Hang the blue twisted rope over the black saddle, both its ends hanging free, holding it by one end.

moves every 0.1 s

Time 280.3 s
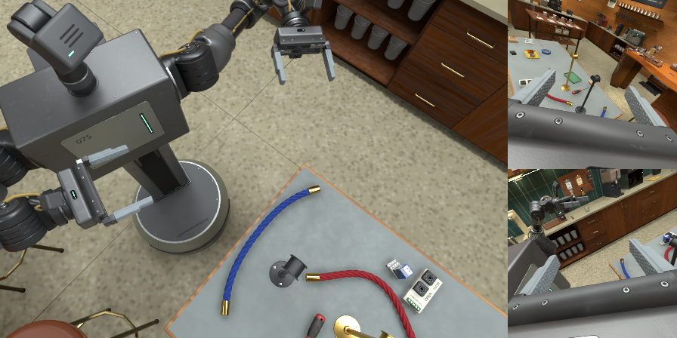C569 R446648310585519549549509413110e342648234 L535651367516513402402488483110e508689476

L500500500500500500462
L501504497500501500500
L503510493501502500500
L507522486502504499500
L512534478503507499500
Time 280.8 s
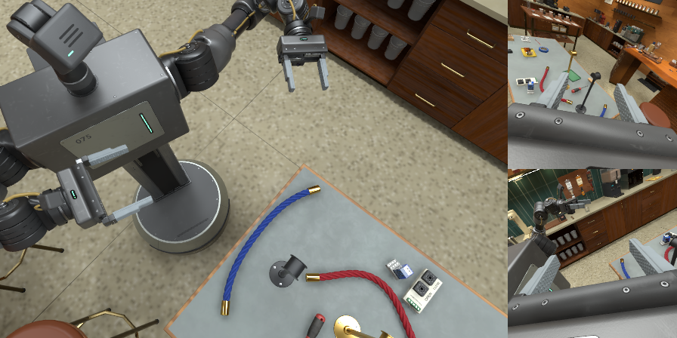C569 R446648310585519549549509413110e342648234 L536655364513514402402489485072e509690475

L515543473504508499500
L516548470504509499500
L513550468504509498500e521504486
L508550467505508498500
L502549465506507498500
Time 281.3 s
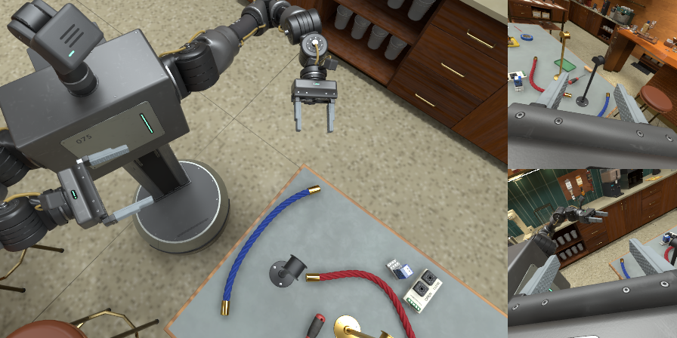C569 R446648310585519549549509413110e342648234 L543681347497522402400492501072e519692469

L496549464506506498500
L490549463507505498500e528492480
L486547463507503498500
L482545463507502498500
L479544463507502498500
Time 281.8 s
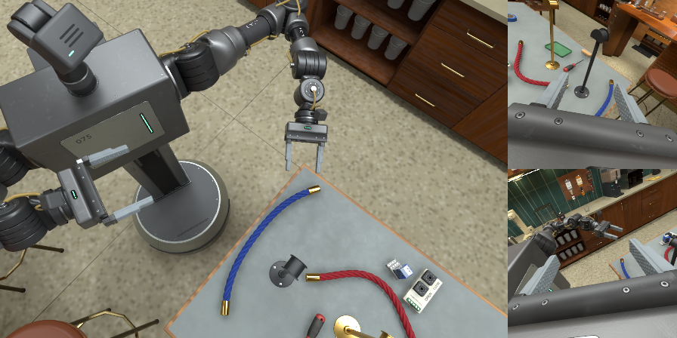C569 R446648310585519549549509413110e342648234 L537705329491533406400495508072e533686458

L476542463507502498500e540470460
L475541464507501498500e542466449
L472541464508500499500e542471438
Re500500500 L471540463508500499500e539484429
L470539462507500499500e532498425
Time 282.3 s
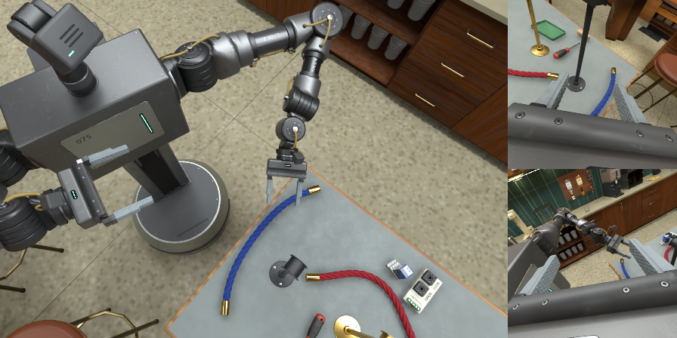C569 R446648310585519549549509413110e342648234 L524725310491545411400497509072e553673431

L469539461506500499500e525512425
L471536461506500499500e517516424
L470536461506501499500e510519424
L471535461505501498500e504518426
L470535460505500498500e498519426
